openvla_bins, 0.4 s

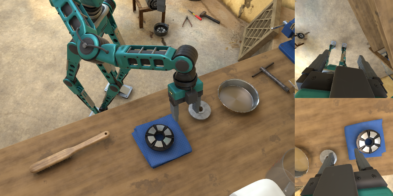R 125 46 818, 11 73 67, -91 34 -22, 66. L 70 -374 950, -1 55 84, -36 78 -51, 94. Camera 802, 1 -55 -84

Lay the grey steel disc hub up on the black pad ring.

166 112 156 128 128 128 254 128 128 128 128 128 128 255
